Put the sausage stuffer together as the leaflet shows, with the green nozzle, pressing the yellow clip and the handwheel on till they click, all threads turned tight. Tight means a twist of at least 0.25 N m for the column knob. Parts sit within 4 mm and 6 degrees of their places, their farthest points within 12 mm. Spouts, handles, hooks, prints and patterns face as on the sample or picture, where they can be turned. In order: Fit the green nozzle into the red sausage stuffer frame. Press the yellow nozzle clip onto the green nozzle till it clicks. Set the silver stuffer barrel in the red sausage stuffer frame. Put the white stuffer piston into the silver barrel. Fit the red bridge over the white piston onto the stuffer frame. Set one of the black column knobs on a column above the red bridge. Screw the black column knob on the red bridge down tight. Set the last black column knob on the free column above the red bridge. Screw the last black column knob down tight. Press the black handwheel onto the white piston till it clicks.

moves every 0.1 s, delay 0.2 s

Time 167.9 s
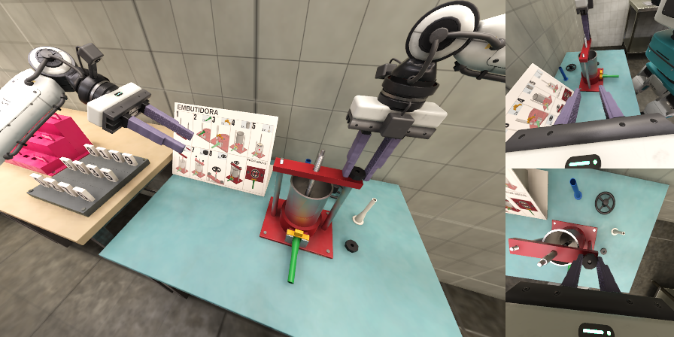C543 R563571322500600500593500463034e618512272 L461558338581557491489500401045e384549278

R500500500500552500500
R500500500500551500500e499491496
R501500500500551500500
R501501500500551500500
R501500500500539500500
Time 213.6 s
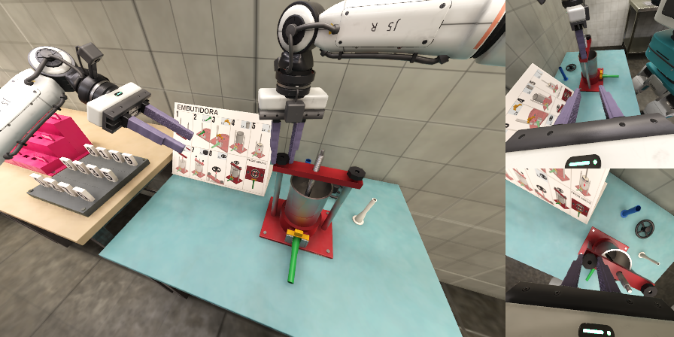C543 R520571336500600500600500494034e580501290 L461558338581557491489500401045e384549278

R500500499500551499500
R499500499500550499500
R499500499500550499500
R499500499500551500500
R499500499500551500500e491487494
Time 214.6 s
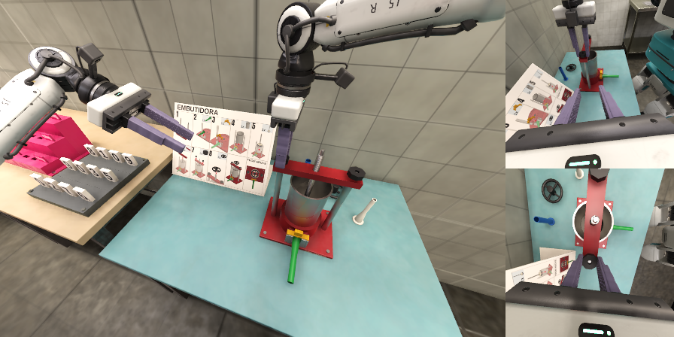C543 R520571336500600500459500409034e573489285 L461558338581557491489500401045e384549278

hold
R499500500500499500520
hold
hold
hold
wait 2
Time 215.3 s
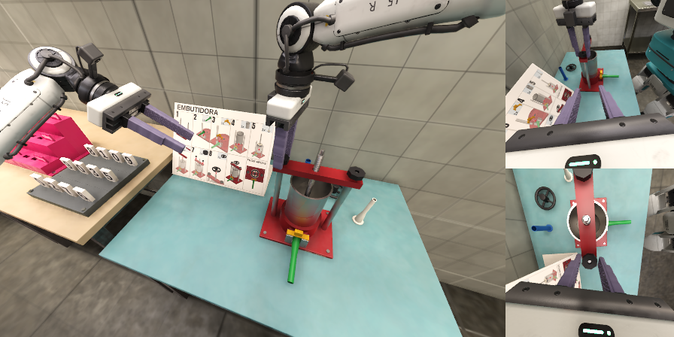C543 R520571336500600500451500413052e572488284 L461558338581557491489500401045e384549278

R501500500500497500500
R500500500500478500500
R500500500500459500500
R500500500499451500500
R501500500499449500500
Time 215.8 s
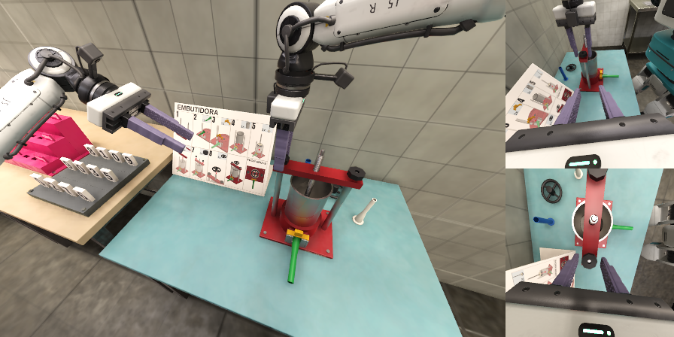C543 R520571336500600500473500404054e573489285 L461558338581557491489500401045e384549279

R500500500500449500500
R500500500500449500500
R500500500500449500500
R500501501500450500500e504507503
R500501500500450500500
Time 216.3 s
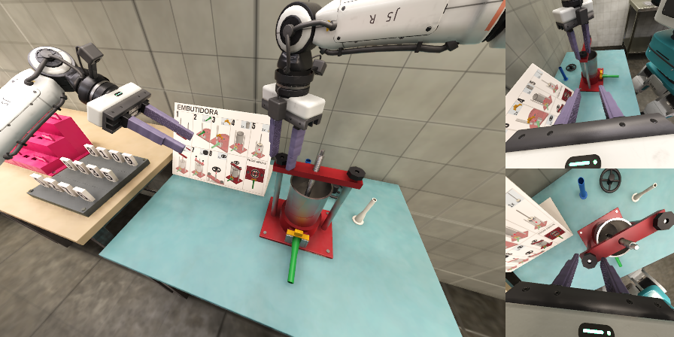C543 R520571336501600499565499424054e577496288 L461558338581557491489500401045e384549279

R500500500500449500500
R500500500500449500500
R500500500500449500500
R500500500499449500500
R500500500499450500500
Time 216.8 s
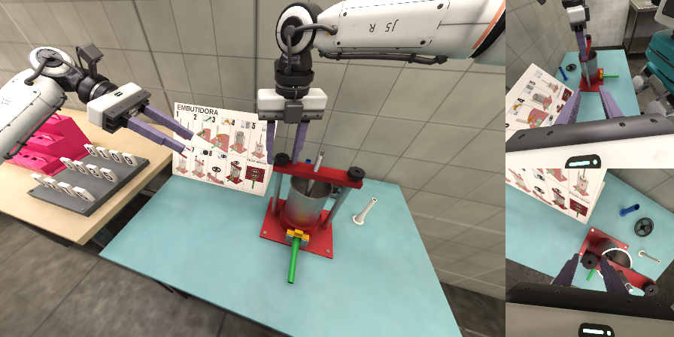C543 R520571336501600500599499511054e580501291 L461558338581557491489500401045e384549278

R500500500500450500500e502506502
R500500500500449500500
R500500500500449500500
R500500500499449500500
R500500500499449500500
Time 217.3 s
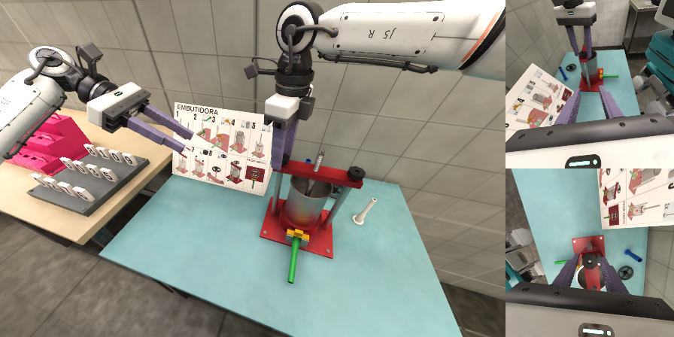C543 R520571336501600500546499589054e581505292 L461558338581557491489500401045e384549279

R500500500500449500500e501505502
R500500500500449500500
R499500499500450500500
R500501500500450500500
R500501500499449500500
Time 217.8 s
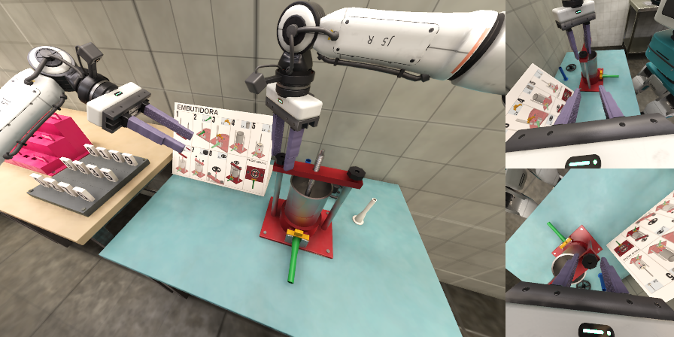C543 R520571336500600500452500587054e582510294 L461558338581557491489500401045e384549279

R500500500499449500500e499504502
R500500500500449500500
R500500500500449500500
R500500500500453500500
R500500500500471500500
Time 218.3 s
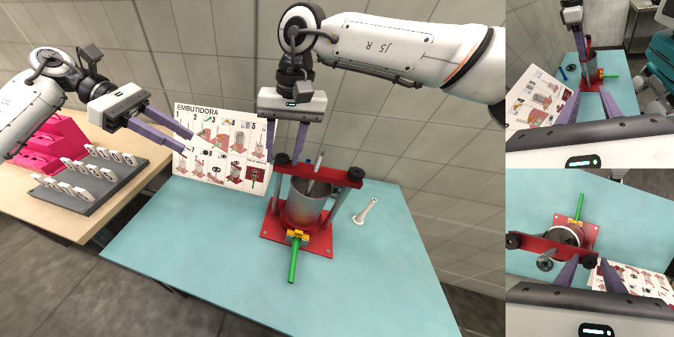C543 R520571336500600500400500508054e583513295 L461558338581557491489500401045e384549279

hold
hold
R500500500500500500460
R500500500500500500460
R500500500500500500460
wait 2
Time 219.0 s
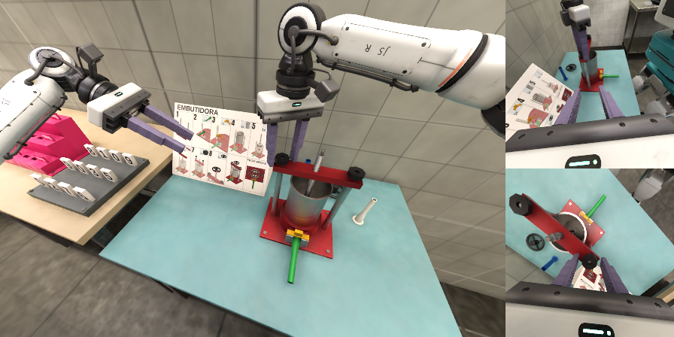C543 R520571336500600500404500473054e583515295 L461558338581557491489500401045e384549278

R499500500500500500466
R499500500500504500500
R499500500500523500500
R500500500500542500500
R500500500500550500500e500491497
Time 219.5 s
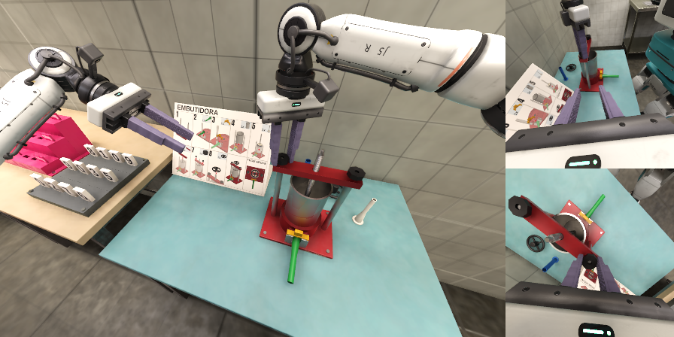C543 R520571336500600500402500480034e583515295 L461558338581557491489500401045e384549278

R500500500500552500500
R500500500500553500500
R500500500501553499500
R500500500501552499500
R500500500500552500500
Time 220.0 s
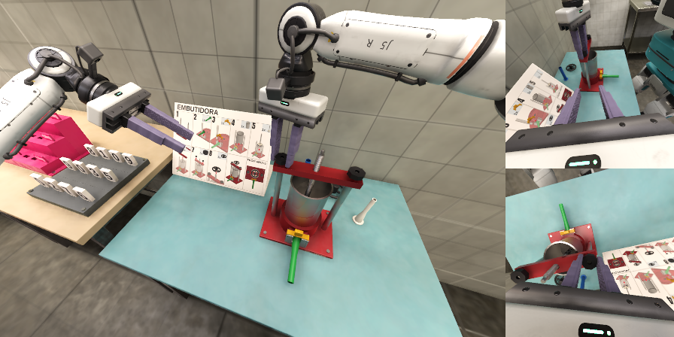C543 R520571336500600500429500570034e582512294 L461558338581557491489500401045e384549278

R500500500500552499500e497490497
R500500500500552499500
R500500500500553499500
R501500500500553499500
R501500499500552499500
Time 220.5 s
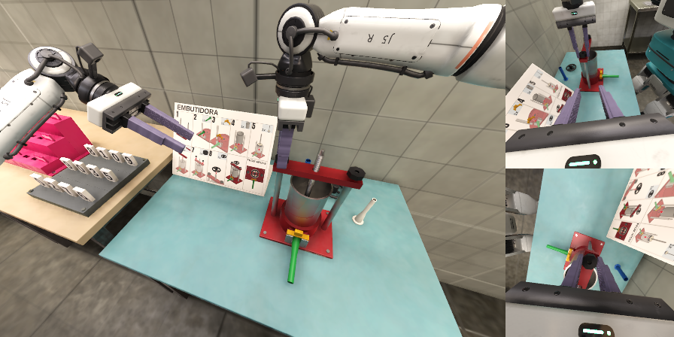C543 R520572336500600500521500598034e582508293 L461558338581557491489500401045e384549279

R500500499500552499500
R500500499500552499500e496489496
R500500499500553499500
R500500499500555499500
R500500499500556500500
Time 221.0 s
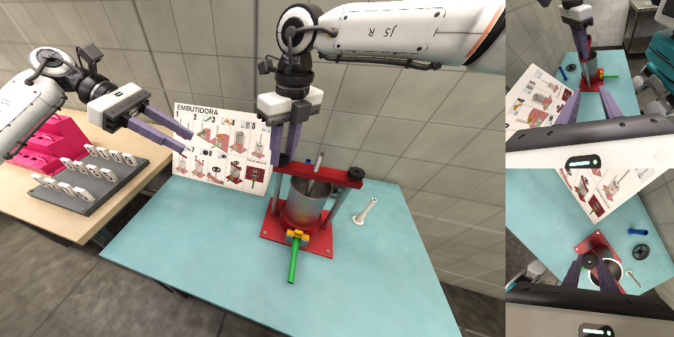C543 R520572336500600500593500537034e580503292 L461558338581557491489500401045e384549278

R500500499500557500500
R500500500500557499500e493487494
R500500501500550499500
R500500501500541499500
R500500500501532500500
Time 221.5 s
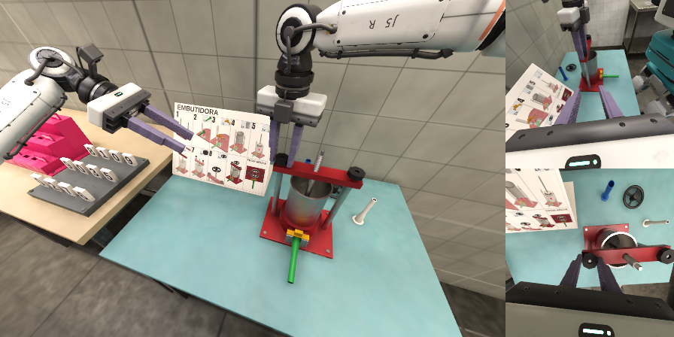C543 R520572336501600499582499443037e578498289 L461558338581557491489500401045e384549278

R500500500501523500500
R501500501500515500500
hold
hold
R500500500500504499519
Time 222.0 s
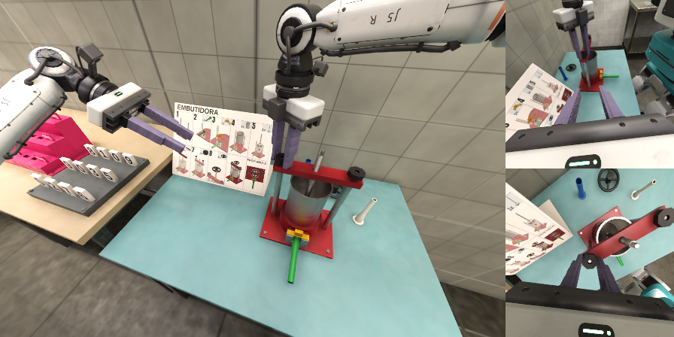C543 R520572336500600500553500415035e577495288 L461558338581557491489500401045e384549278

hold
hold
hold
hold
hold
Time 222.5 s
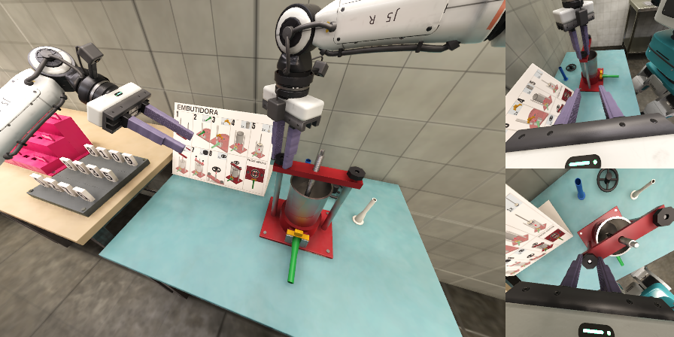C543 R520572336501600500552500415046e577495288 L461558338581557491489500401045e384549278

hold
hold
R500495500
R501489500
R502483502500499500500
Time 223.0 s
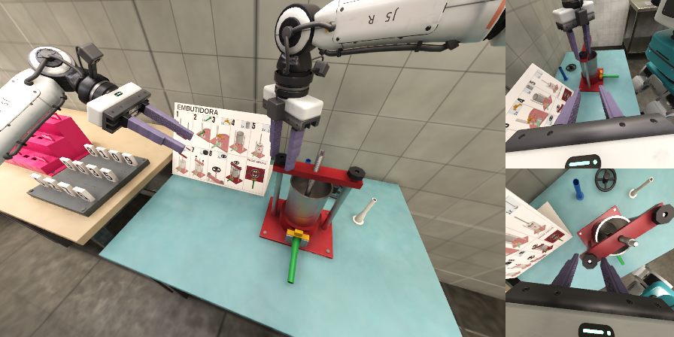C543 R520571336501600500550499414054e577495288 L461558338581557491489500401045e384549278

R505479505500498500500
R511482510501496498500
R519488516502493497503
R528500522503490496500
R535512524504488495500
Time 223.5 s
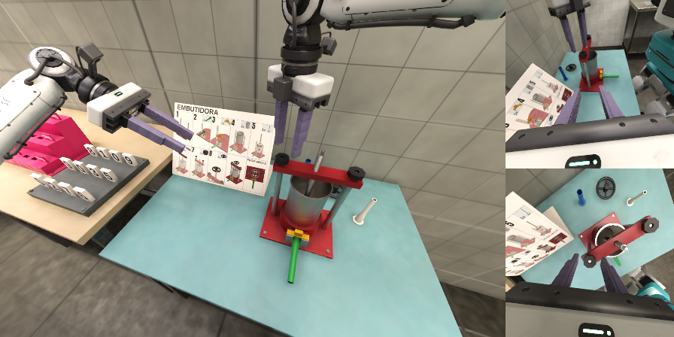C543 R524562339503600501554499416054e576493287 L461558338581557491489500401045e384549279

R538521523504486495500
R539526520504486496500
R538530517505486496500
R537532515505486497500
R536533513505486497500e525512495
